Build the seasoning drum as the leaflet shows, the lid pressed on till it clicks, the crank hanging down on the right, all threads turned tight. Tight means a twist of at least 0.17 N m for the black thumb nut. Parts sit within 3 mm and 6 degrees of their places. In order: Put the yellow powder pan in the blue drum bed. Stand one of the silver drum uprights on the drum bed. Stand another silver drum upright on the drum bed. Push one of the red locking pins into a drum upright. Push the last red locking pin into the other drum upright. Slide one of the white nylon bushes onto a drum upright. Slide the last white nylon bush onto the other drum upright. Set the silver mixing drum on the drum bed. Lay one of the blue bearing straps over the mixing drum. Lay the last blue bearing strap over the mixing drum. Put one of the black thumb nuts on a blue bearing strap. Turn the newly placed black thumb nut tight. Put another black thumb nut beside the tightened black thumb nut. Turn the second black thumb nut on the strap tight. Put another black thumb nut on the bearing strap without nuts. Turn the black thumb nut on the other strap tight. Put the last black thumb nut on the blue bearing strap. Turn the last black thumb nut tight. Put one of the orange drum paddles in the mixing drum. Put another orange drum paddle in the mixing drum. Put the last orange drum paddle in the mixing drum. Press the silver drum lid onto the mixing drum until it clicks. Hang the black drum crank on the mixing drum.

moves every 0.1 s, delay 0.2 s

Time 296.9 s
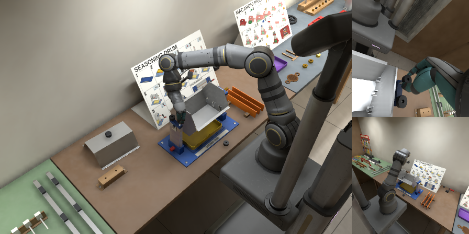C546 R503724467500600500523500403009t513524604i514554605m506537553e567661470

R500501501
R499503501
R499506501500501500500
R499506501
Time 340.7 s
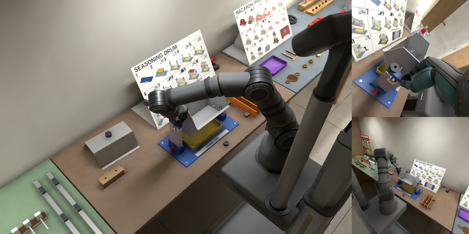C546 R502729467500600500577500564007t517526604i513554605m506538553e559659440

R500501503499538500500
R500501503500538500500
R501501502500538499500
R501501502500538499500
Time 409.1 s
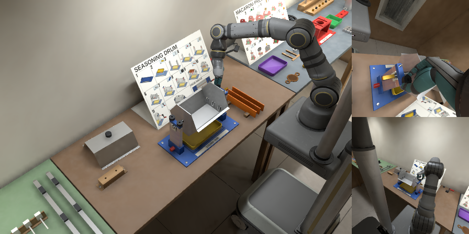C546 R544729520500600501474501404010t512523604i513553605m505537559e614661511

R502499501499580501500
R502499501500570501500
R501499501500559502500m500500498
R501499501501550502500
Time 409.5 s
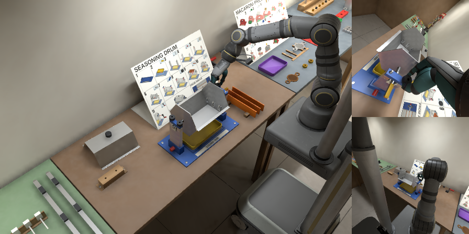C546 R544729521502600501410502456009t512524604i514554605m505537556e630652501

R500499500501545502500
R500499499500543501500t503512497i501487496m500501499
R499499499500542501500
R499499500501542501500
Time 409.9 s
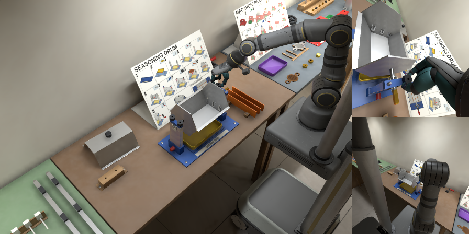C546 R545729521502600500401502515009t512524604i513554605m505537554e639650496

R499499500501549501500
R499499500502560501500
R499499501502570501500
R499499501503577501500
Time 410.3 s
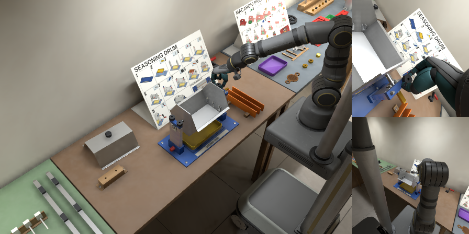C546 R545729521501600499418502557009t513524604i513554605m505538553e638650495

R499499501503580501500e442518498
R500499501502581500500
R500499500502581500500
R500499500501581499500
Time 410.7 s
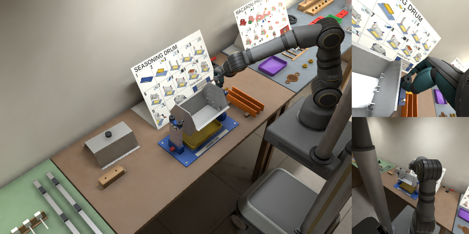C546 R545729521500600499479501598009t514524604i513554605m505538553e626653496

R500499500501580499500
R501499500501580499500
R501499500501574499500
R501499500500563499500
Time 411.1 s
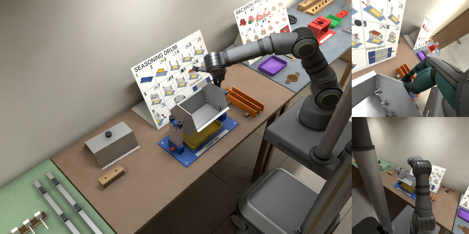C546 R544729521499600500560501580010t513524604i513554605m505538553e607663496

R500499501500546499500
Rt500512497
R501499501500513499500
hold
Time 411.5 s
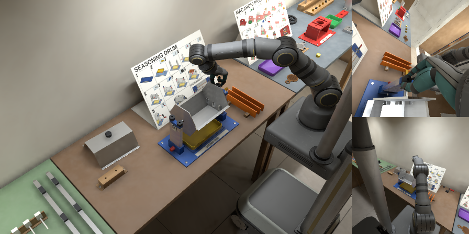C546 R544729521500600501598500521010t514524604i513554605m505538553e596673500

hold
hold
hold
R500499501499498501500t502510497i502490497
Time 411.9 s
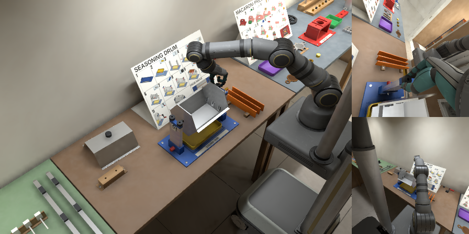C546 R545729521500600501600499510010t512524604i513554605m505538553e595675501

R501498501499494501500t501504499i501496499
R501498501499486501500t500499500i500501500
R501498501500475500500
R501499501500458500500t500498500i500501500
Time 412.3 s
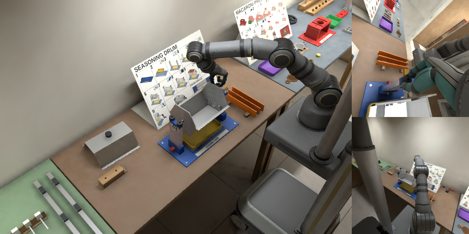C546 R544729521500600500599500511010t513523604i513554605m505538553e595675501

R501499501500441500500t500498500i500502500
R501499500500429500500t500497500i500503500
R501499500500422500500m500500501
R500499500501420500500i500502500m500499503
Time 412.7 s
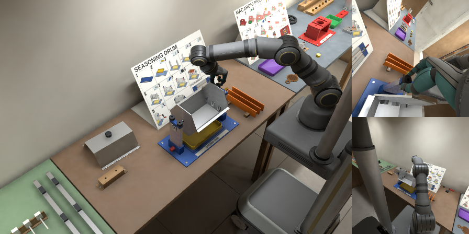C546 R544729521500600500589501546013t513521604i513556605m505538553e600669498

R500499500501419501500t500499500i500502500m500499506
R501499500501419501500t500499500m500499506
R501499500501420501500m500500505
R502499500500420500500m500500502
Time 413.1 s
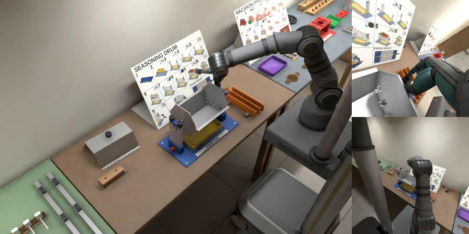C546 R544729521500600499527501596016t513519604i513559605m505537556e615658495

R502499500500422500500m500500502
R502499500500431501500m500500502
R501498501500442502500
R500498502500451502500
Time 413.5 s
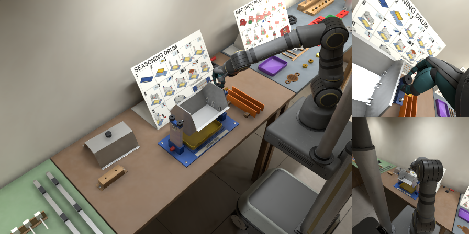C546 R545729520501600499445502584017t513519604i513560605m505536561e633651495

R499498503500456502500
R499499503501457502500
R499499504501457502500
R499498503500457502500
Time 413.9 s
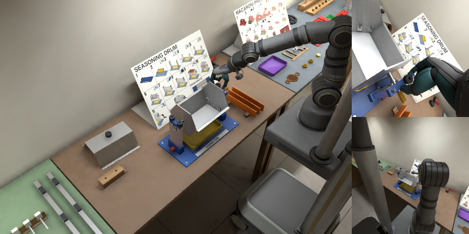C546 R545729520501600499408502539017t513519604i513561605m505536562e639650496

R499498502500451501500
R498498501500440501500
R498498500500429502500
R498498500499423502500
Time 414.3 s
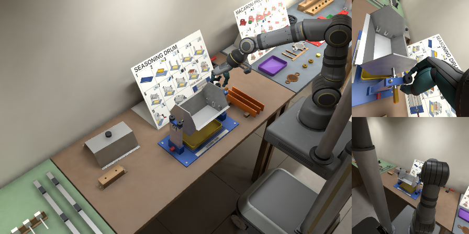C546 R545729521501600500400501495017t513519604i513561605m505536562e637650498

R499499501498420502500
R500500500499419501500
R501500501499419500500
R501500501500419500500
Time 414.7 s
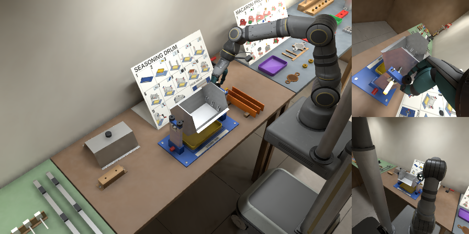C546 R544729521500600501431501428017t513519604i513560605m505536562e624655505

R502500502500420499500
R501501502500420499500
R501500502500426499500
R501500501500437499500
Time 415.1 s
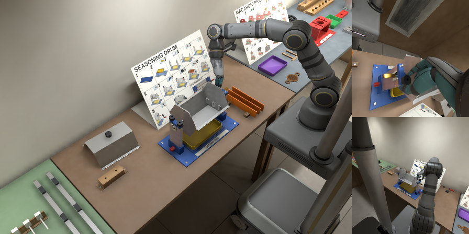C546 R544729520499600500510500401017t513519604i513560605m505536562e608665513

R501499500500454499500
R501500500501473499500
hold
hold
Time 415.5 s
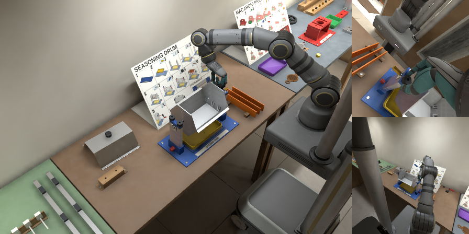C546 R545729521499600499573500431017t513519604i513560605m505536562e598675513

hold
R500499501
hold
hold
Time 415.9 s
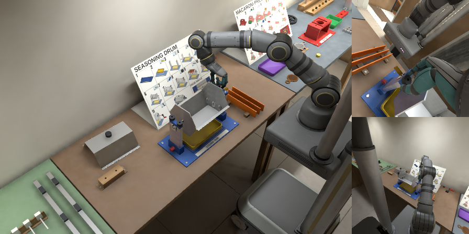C546 R545729521500600500580500440017t513519604i513560605m505536562e597677512

hold
R501499501500502500500t500502500i500498500
R501500501500505500500t500504500i500496500
R501500501500514500500t500504500i500496500
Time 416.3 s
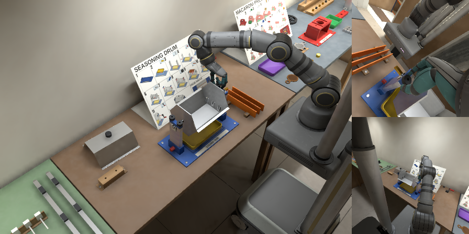C546 R544729521500600500580500440017t513519604i513560605m505536562e596677512

R501500501500524501500t500504500i500495500e509490502
R501500501500540501500t500504500i500495500
R501499501499554501500t500499500i500497500
R501499501499564500500t501504499i500496499
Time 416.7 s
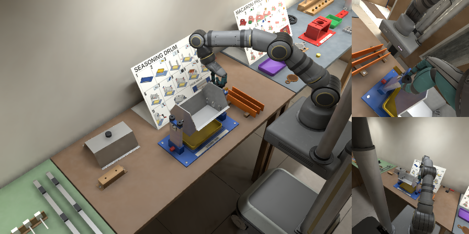C546 R544729521500600500573500431012t512522604i513556605m505536562e597676513

R501499501499568500500t502510497i501491497m500500498
R501499501499570500500t502514496i502488496m500500497
R501499501499571500500
R501499501499571500500t503513497i502488497m500500497
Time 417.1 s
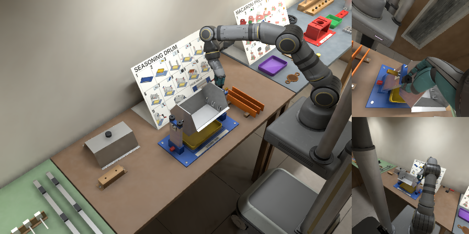C546 R545729521500600501521501402010t512523604i513554605m505536562e606668513

R501498501499571500500
R501499501499571501500m500500497
R502499501500570501500i501488496
R502499501500562501500
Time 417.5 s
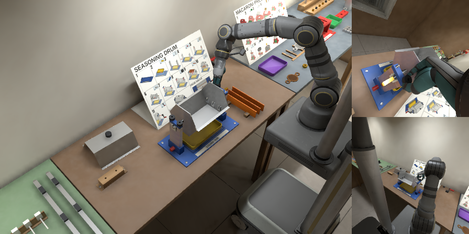C546 R544729521500600500449500414009t511524604i514554605m505537558e619657508

R502499501500552501500m500500498
R501499501500534501500
R500499500500519501500
Rm500501498
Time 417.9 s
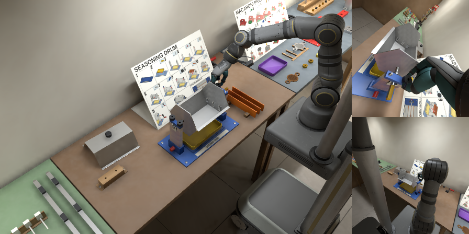C546 R545729521500600500406500466008t512524604i513554605m506537556e632652500

hold
hold
R501499501
hold
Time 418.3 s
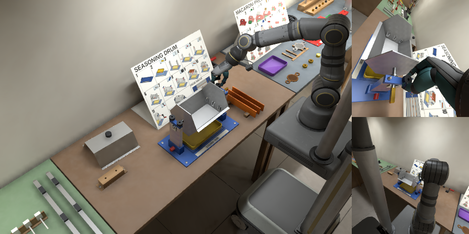C546 R545729521499600500402499482009t512524604i513554605m506537553e635651499

R501499501500506499500t505521492i504479491
R501499501500514499500t506530486i505471485
R501499500500524498500i502471484
R501499500500531499500t507530486i499471484
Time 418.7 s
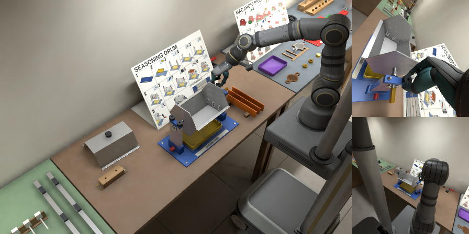C546 R545729521499600500402499483009t512524604i517554605m506538553e635651499

R500499500500535500500
R500499500500536500500t510530486i505472486
R500499500500537501500
R499499500501537501500
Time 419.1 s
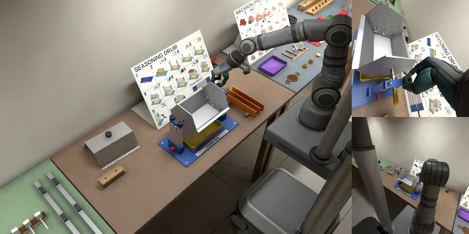C546 R545729521501600500401501511008t510525604i513553605m506538553e638650497

R500499501501538501500
R499499501501538500500
R499499502501539501500
R499499502501539500500
